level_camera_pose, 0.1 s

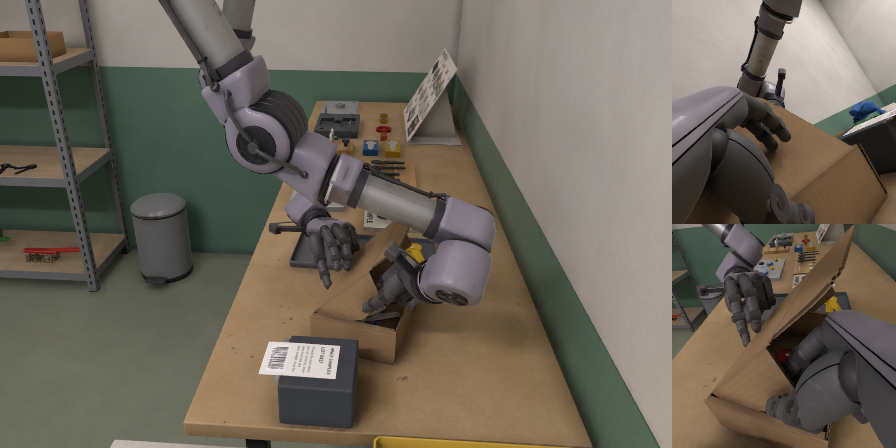R 61 536 790, -62 76 18, 27 -1 96, 2, tips 16 36 124, 21 53 126, 5 52 125, -12 43 56, -28 40 51. L -1 556 913, 22 60 -77, -32 79 52, 65, tips 15 -7 124, 24 -87 125, 5 -87 125, -11 -40 66, -27 -38 60. Base. Camera 1468, 0 44 90, 100 0 0
R515634447438576518527499596002t500500500i500500500m500500500r500500500l500500500 L500639478522560423468579552065t500500500i500500500m500500500r500500500l500500500 B500500500

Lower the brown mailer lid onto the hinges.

R520635445451585520528493596009t500495500i500505500m500506500r500500501l500499500 L500639478522560423468579552066i501499500m500501500
